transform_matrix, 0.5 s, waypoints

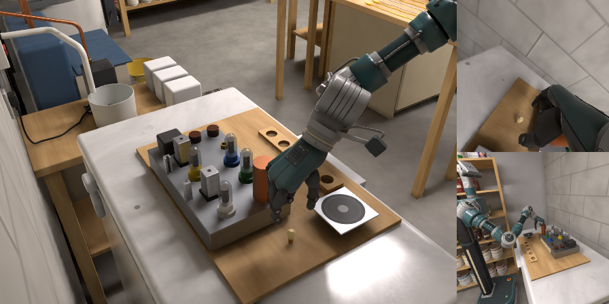R 578 20 92, 1 0 -100, 98 18 1, 42, tips 15 4 125, 15 78 125, 6 43 74, -10 40 66, -22 39 59. Base. Camera 854 516 652, -25 -76 -60, -94 34 -4
matrix: -0.178 0.984 0.010 0.578 0.984 0.178 0.004 0.020 0.002 0.011 -1.000 0.092; gripper: 0.042; thumb: 0.015 0.004 0.125; index: 0.015 0.078 0.125; middle: 0.006 0.043 0.074; ring: -0.010 0.040 0.066; little: -0.022 0.039 0.059
base: 0.000 0.000 0.000

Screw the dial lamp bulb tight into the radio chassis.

matrix: -0.177 0.984 0.009 0.577 0.984 0.176 0.005 0.024 0.004 0.010 -1.000 0.072; gripper: 0.020; thumb: 0.015 0.023 0.124; index: 0.015 0.069 0.125; ring: -0.010 0.040 0.065
